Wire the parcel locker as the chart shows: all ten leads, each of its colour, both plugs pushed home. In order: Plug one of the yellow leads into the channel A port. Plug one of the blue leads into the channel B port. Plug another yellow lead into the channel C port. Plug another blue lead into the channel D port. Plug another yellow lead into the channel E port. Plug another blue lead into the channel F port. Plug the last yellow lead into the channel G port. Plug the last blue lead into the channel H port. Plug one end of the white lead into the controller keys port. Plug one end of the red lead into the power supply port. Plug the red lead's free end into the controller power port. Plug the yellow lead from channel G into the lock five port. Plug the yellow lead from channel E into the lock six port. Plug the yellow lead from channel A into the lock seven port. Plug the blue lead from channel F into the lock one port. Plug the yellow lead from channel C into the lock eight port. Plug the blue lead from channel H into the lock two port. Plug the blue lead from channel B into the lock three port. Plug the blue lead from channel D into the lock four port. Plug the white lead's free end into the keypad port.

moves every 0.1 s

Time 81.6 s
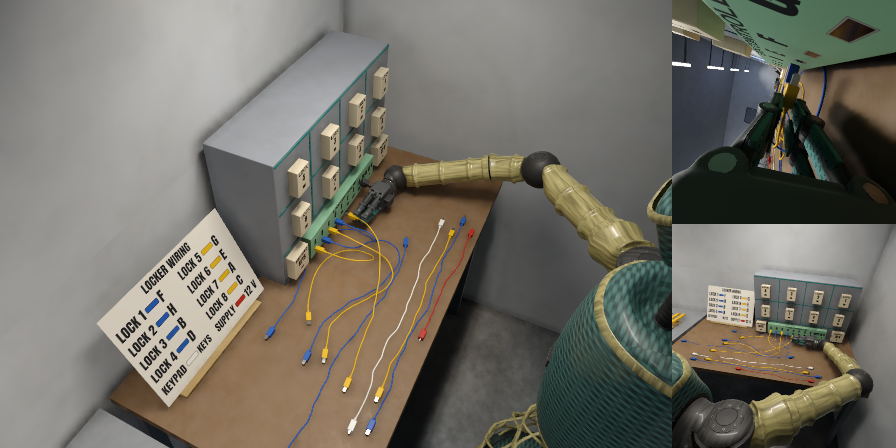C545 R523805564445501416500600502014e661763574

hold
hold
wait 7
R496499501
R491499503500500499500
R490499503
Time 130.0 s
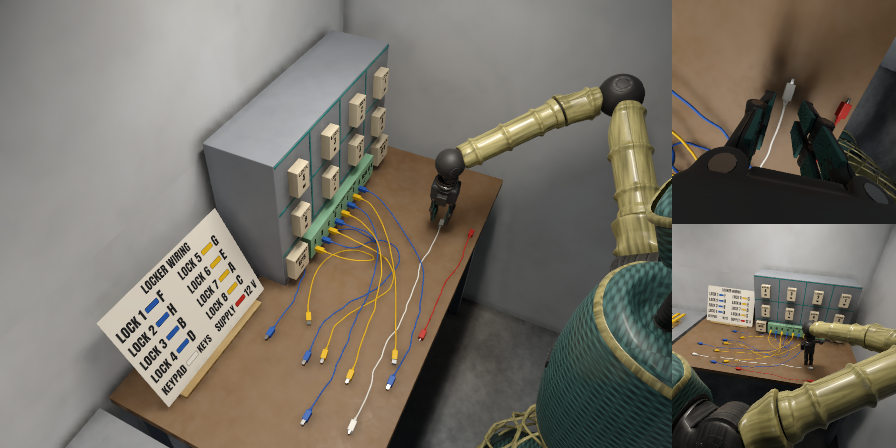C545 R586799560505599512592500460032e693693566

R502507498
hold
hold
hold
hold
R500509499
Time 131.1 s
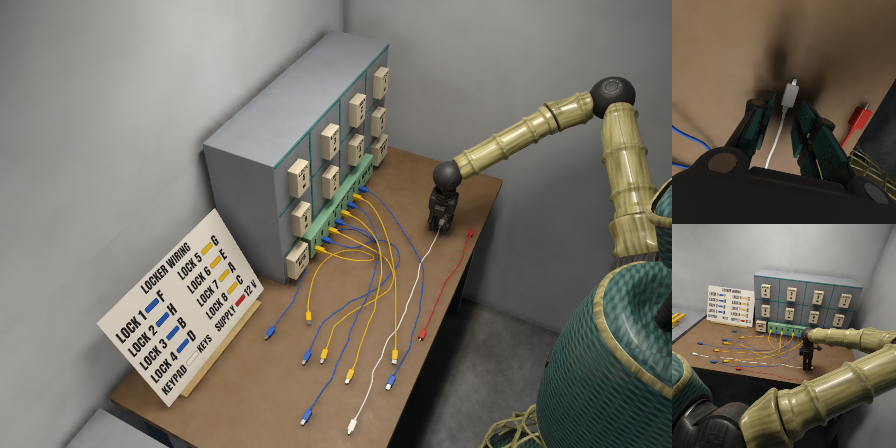C545 R587810560505599512591500459032e689696568

R500506500
R500503500
R500501499
R500500499500500500468
hold
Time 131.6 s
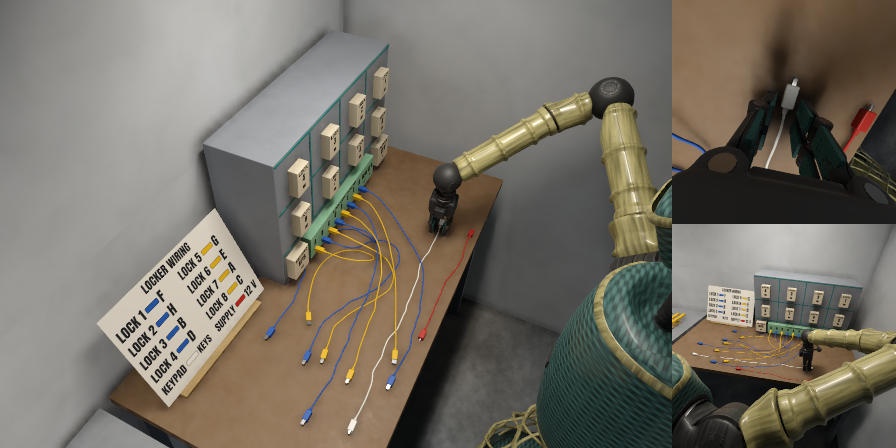C545 R587812560505599512591500459020e688697568

hold
hold
hold
hold
R499485499501498500500
R499472500501496501500e514495497
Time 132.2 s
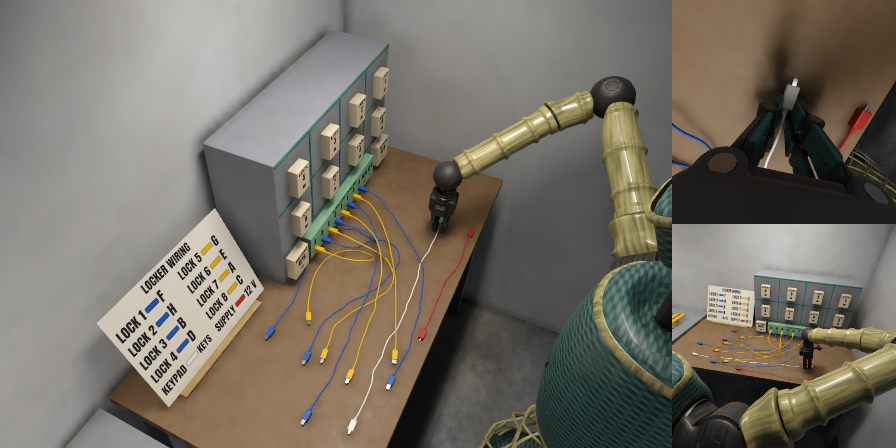C545 R586808560504599512592501461014e689696568

R497468503501491504500e521500498
R494473508502485506500e524504499
R490480512502483507500e520507500
R487486513502483508500e518510501
R486490514502483509500e517513502
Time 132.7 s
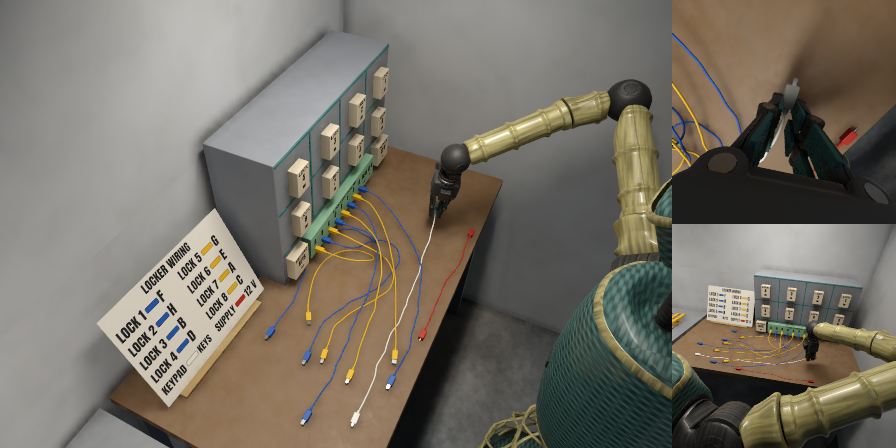C545 R581796566488598514598513489014e700698567

R487493514501483509500e518517503
R487494514500484510500
R487495514500484511500
R488496513499484511500
R488497512498485511500
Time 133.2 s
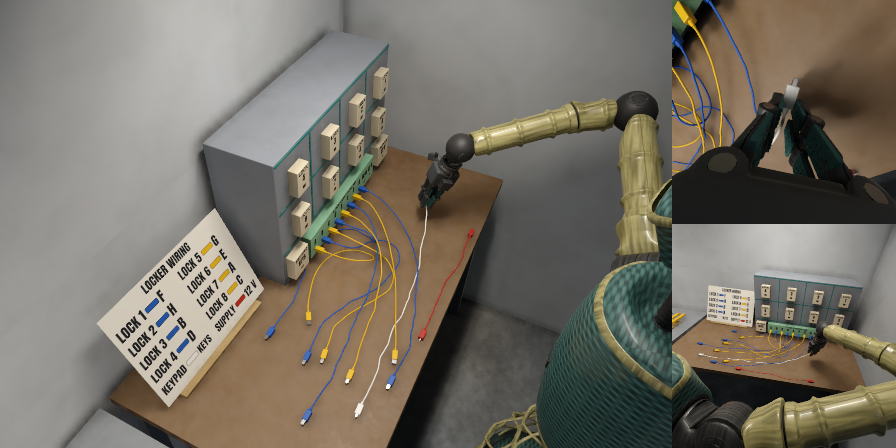C545 R574793573467594506593532519014e709708569

R488497513498485512500
R489497512497485512500
R489497512496486512500
R488498512495486512500
R488498511494486513500
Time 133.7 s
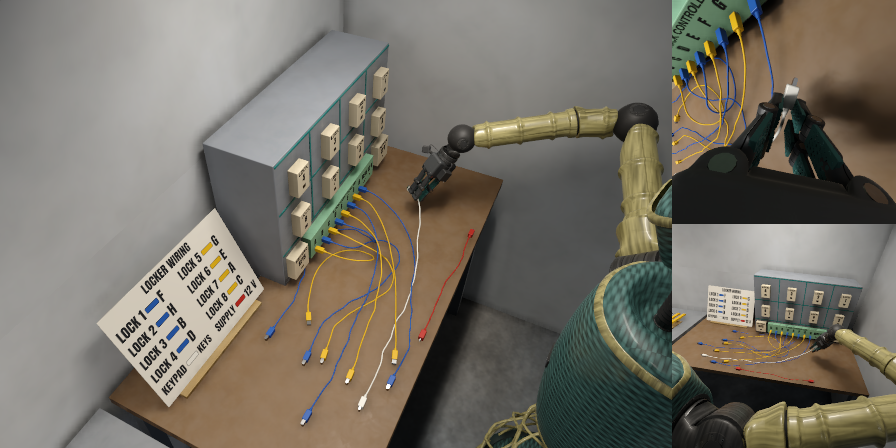C545 R568792580448584487575553539014e714718570

R488498511493487513500
R489498512492487512500
R489498511492488512500
R488499511491488512500
R489499511490488512500
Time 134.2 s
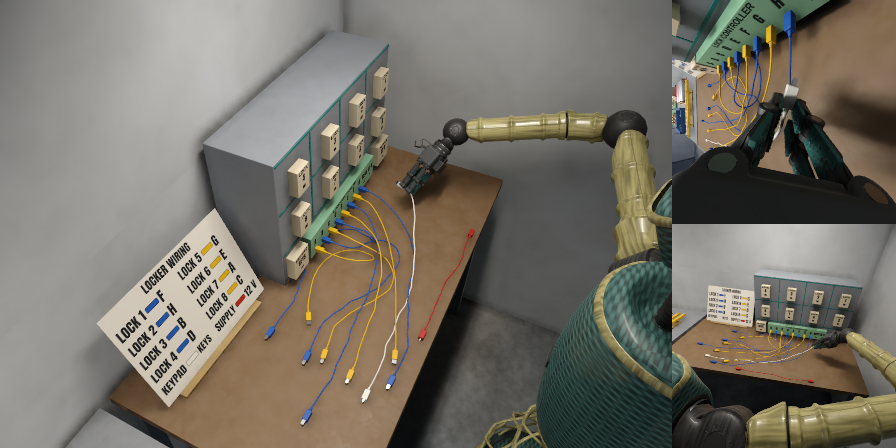C545 R562792587437567461551574545014e711726573

R488500512489489512500
R488500512489490512500
R488501512488490512500
R488502512488490511500
R488505512487491510500
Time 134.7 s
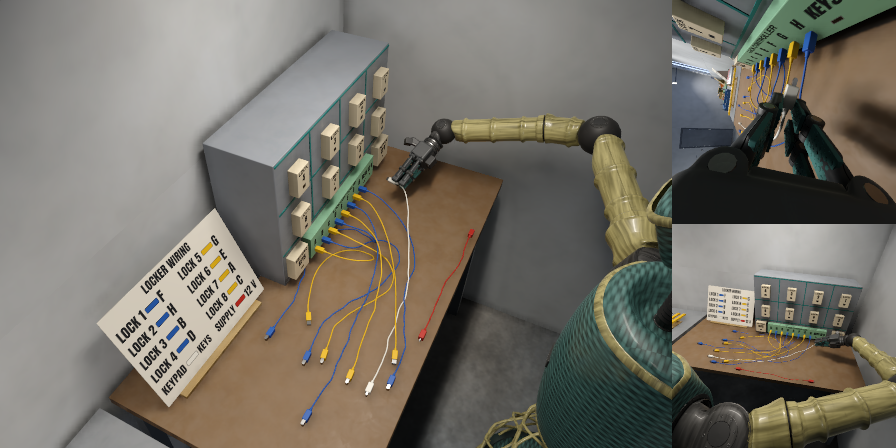C545 R556793594435542436525591533014e696732576

R488507511486491510500
R489511510486491510500
R490516509486492509500
R490518508486493508500e457535499
R489518507487494507500
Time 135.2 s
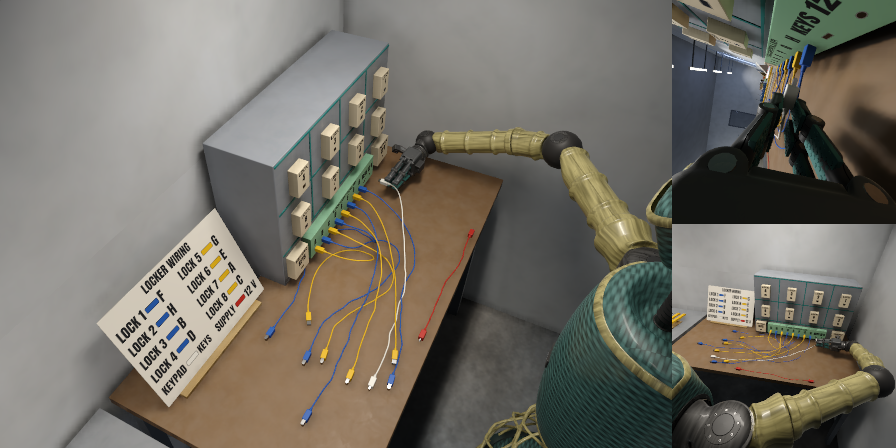C545 R550800600442512420506599511014e673746577

R486515507489495505500
R483510507492497504500
R483507506
R485503504499499500500
R491500501
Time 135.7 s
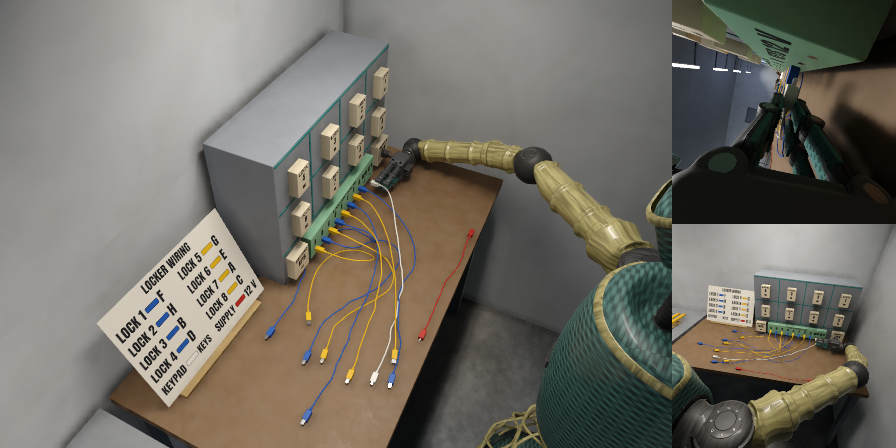C545 R542805604445501417500600501014e653758573

R497500499
hold
hold
hold
hold
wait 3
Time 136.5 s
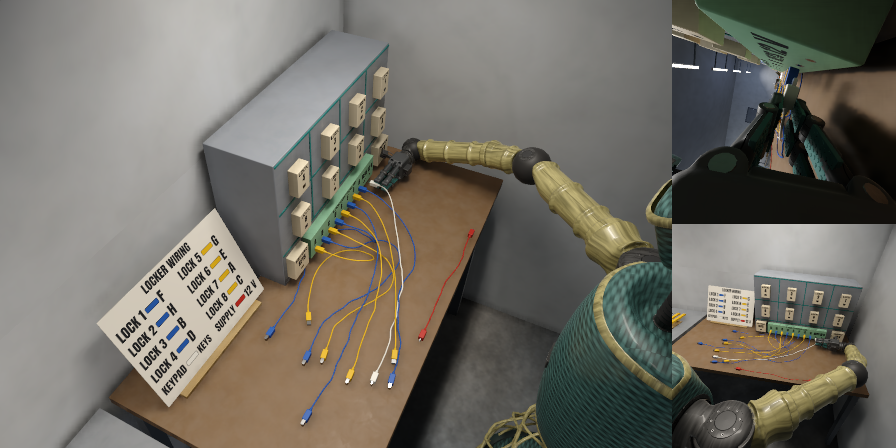C545 R542805604445501417501600501014e652759573

hold
hold
R495500502500501500500
R490500504
R489500503
R491499503
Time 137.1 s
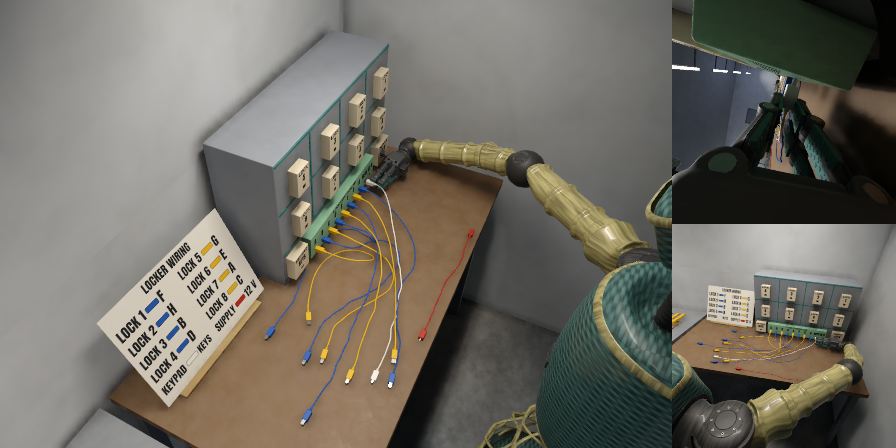C545 R539805606444501417500600501014e647760571

hold
hold
hold
R496500501
R494500502
R493500503
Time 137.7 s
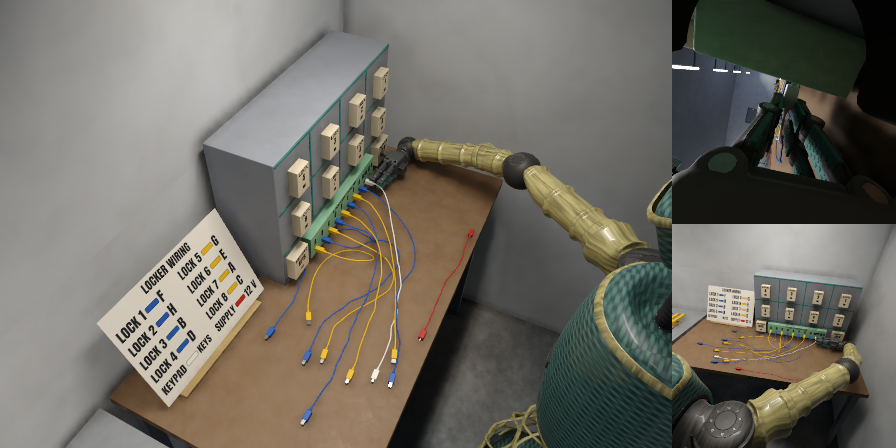C545 R538805607445501417501600501014e644762570

R492500503
hold
hold
R498499500
R500499499
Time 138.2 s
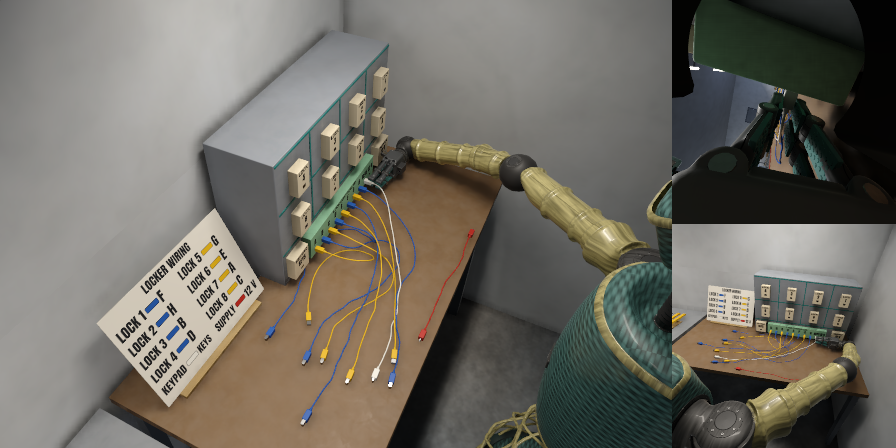C545 R537805607445501417501600501014e642762570

R501500499
hold
hold
R499499498500500499518
hold
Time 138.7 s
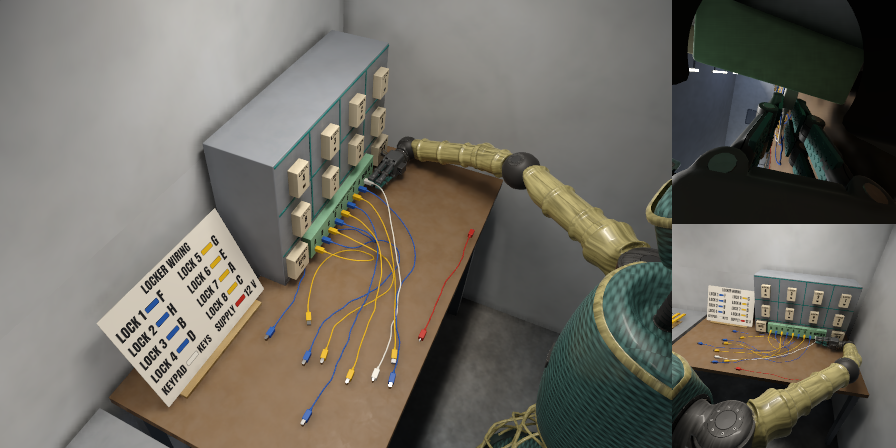C545 R537805607444501417501600501019e644762570

hold
hold
hold
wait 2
R507497508
R514492515501500500500
